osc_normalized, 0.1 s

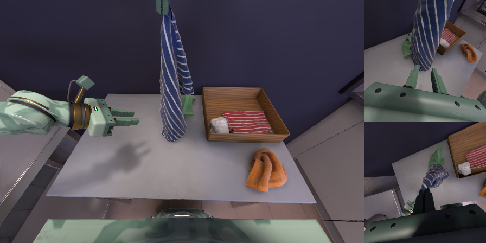R 497 40 1287, 27 18 -95, -9 -97 -21, 2. L 411 165 1028, 47 -64 -61, -81 -59 0, 30. Base. Head 0 52. Camera 153 0 1337, 62 0 -79, 0 -100 0

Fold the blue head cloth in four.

[-0.005, -0.003, 0.004, -0.032, -0.025, 0.101, 1.00, -0.004, 0.007, -0.025, 0.000, 0.000, 0.000, 0.45, 0.000, 0.000, 0.000, 0.000, 0.000]
